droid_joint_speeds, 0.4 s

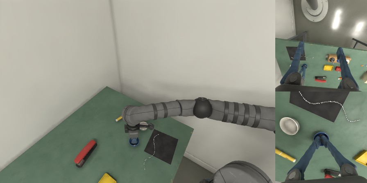R joints 74 19 -65 47 104 -114 45, 700 -223 885, -1 0 -100, -29 96 0, 2. L joints 108 25 -92 112 -107 108 -150, 415 34 1076, 0 0 -100, 39 92 0, 124. Camera 595 129 1635, 16 -70 -69, -98 -21 -1

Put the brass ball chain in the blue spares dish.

[0.00, -0.01, 0.00, -0.01, -0.01, 0.01, -0.01, 0.92, 0.00, 0.00, 0.00, 0.00, 0.00, 0.00, 0.00, 0.00]
